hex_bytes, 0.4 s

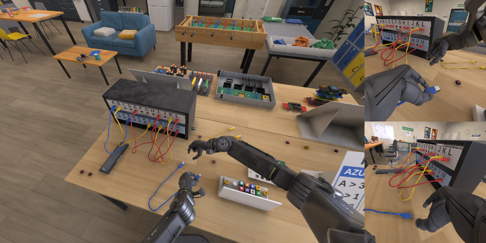R 48 657 360, -46 84 -29, -53 0 85, 18, tips 12 18 104, 13 60 105, 5 37 62, -8 34 56, -18 33 50. L 62 679 253, 60 71 37, 53 0 -85, 3, tips 13 -28 104, 13 -50 105, 5 -37 53, -9 -36 47, -18 -35 43. Base. Head 0 48. Camera 743, 0 75 67, 100 0 0

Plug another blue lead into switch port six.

7BD87E8F781C7ED7CAC8E8008008008008008008008008008008008008008008007FE7FD7FE800800800FFF800800800800800800800800800800800800800800800800800800800800
